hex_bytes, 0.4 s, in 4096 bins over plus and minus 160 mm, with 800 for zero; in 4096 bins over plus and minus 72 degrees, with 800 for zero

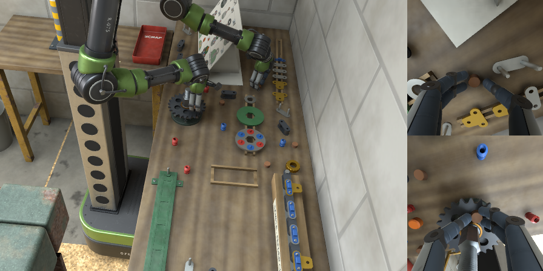R 52 1001 1111, 0 100 0, -20 0 -98, 13, tips 0 -15 146, 12 14 147, -12 16 147. L 320 1053 1325, 0 100 0, 64 0 77, 27, tips 0 23 145, 12 -21 147, -12 -21 146. Base. Camera 1894, 6 72 69, 100 -8 0

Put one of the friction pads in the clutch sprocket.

800800800800800800D6F80079381880085C81080087F81F7FD7FD804800800800FE48007AE800800851800800841800800800800
